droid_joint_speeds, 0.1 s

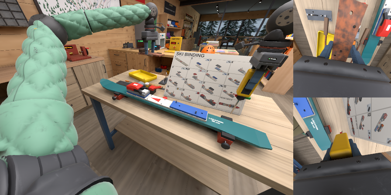R joints 132 38 -112 110 -58 85 -25, 665 -105 1050, 0 0 -100, 100 0 0, 42. L joints -44 126 60 90 116 -99 -68, 767 429 1113, -1 -1 -100, -99 17 1, 55. Torso joints 444. Base. Camera 136 50 1223, 70 45 -55, 54 -84 0

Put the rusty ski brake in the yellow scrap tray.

[0.00, 0.00, 0.00, 0.00, 0.00, 0.00, 0.00, 0.71, -0.05, 0.09, -0.23, -0.53, -0.03, 0.05, -0.63, 0.59, -0.002, 0.000, 0.000, 0.00]
